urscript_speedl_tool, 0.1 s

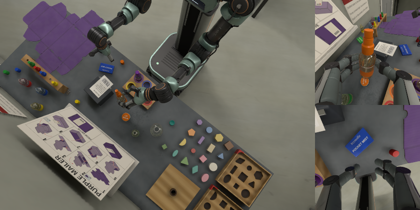R -279 1215 494, 0 100 1, -59 -1 80, 34, tips 0 -26 146, 12 25 147, -12 25 146. L -167 1079 219, -84 54 1, 20 30 93, 31, tips 0 23 144, 12 -25 147, -12 -24 146. Base. Camera 1303, 0 99 17, 100 0 0

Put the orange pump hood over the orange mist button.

speedl(in_tool([0.000, 0.000, 0.000, 0.00, 0.00, 0.00]), a=5) # right
rq_move(187) # right
set_thumb([0.000, 0.000, 0.000]) # right
set_index([0.000, 0.000, 0.000]) # right
set_middle([0.000, 0.000, 0.000]) # right
speedl(in_tool([0.000, 0.000, 0.000, 0.00, 0.00, 0.00]), a=5) # left
rq_move(223) # left
set_thumb([0.000, 0.000, 0.000]) # left
set_index([0.000, 0.000, 0.000]) # left
set_middle([0.000, 0.000, 0.000]) # left
set_base([-0.080, 0.181, 0.00])
